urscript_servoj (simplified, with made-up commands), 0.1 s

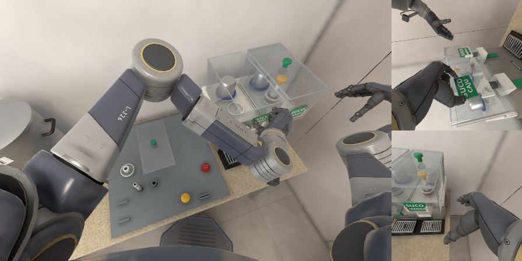R joints 38 68 33 36 17 -99 -43, 561 -497 356, -4 50 -87, 100 8 0, 96, tips 15 -12 123, 21 106 124, 4 106 125, -13 107 122, -28 104 102. L joints -22 91 -115 88 20 -81 50, 459 -191 372, 80 27 -53, -39 91 -12, 34, tips 15 -12 124, 16 -78 126, 7 -45 62, -10 -43 56, -22 -42 50. Torso joints 761. Base. Head 6 57. Camera 104 4 823, 54 6 -84, 10 -100 0
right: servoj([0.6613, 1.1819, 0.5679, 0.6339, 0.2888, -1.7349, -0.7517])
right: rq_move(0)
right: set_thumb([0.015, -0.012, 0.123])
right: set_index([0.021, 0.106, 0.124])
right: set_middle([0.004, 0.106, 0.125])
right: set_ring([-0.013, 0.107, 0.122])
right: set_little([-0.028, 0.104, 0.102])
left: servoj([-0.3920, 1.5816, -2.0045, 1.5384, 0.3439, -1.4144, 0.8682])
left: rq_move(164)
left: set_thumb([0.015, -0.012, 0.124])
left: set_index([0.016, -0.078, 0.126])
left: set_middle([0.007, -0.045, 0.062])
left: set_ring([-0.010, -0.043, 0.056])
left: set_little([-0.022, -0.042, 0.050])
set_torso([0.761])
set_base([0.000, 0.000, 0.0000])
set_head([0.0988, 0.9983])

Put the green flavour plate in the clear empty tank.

left: servoj([-0.3950, 1.5684, -2.0326, 1.5293, 0.3013, -1.4144, 0.8816])
left: rq_move(204)
left: set_thumb([0.016, -0.031, 0.122])
left: set_index([0.017, -0.059, 0.122])
left: set_middle([0.007, -0.044, 0.063])
left: set_ring([-0.010, -0.044, 0.056])
set_base([0.000, 0.000, 0.0003])
